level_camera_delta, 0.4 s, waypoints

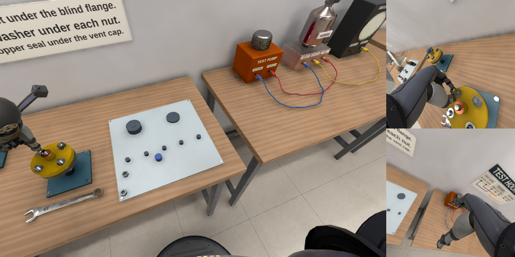R 215 94 397, 0 100 0, -17 0 99, 96, tips 15 -12 123, 21 106 124, 4 106 125, -13 107 122, -28 104 102. L -479 456 285, 0 100 0, 94 0 -35, 6, tips 15 -31 124, 16 -60 125, 7 -45 63, -10 -43 56, -22 -42 51. Camera 603, 0 79 61, 100 0 0

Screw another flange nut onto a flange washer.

R501501500 L500503501500500500494t502487496i502512496m500500500r500500500l500500500
